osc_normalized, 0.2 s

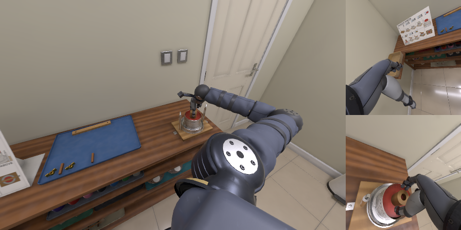R 296 -651 990, 0 0 -100, 46 -89 1, 56, tips 15 11 125, 24 82 125, 6 82 125, -10 41 64, -22 40 57. L 311 461 1234, 0 0 -100, -100 0 0, 96, tips 15 12 123, 21 -106 124, 4 -106 125, -13 -107 122, -28 -104 102. Base. Head -59 39. Camera 95 -73 1441, 41 -67 -63, -85 -52 0

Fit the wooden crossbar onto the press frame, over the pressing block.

[0.010, 0.025, 0.113, 0.000, 0.000, 0.000, -0.16, 0.000, 0.008, 0.000, 0.000, 0.000, 0.000, 0.000, 0.000, 0.000, 0.000, 0.000, 0.000, 0.006, -0.002, 0.009, 0.000, 0.000, 0.000, 0.000, 0.000, 0.000, -1.00, 0.000, 0.000, 0.000, 0.000, 0.000, 0.000, 0.000, 0.000, 0.000, 0.000, 0.000, 0.000, 0.000, 0.000, 0.000, 0.000, 0.000, 0.000, 0.000, 0.000]
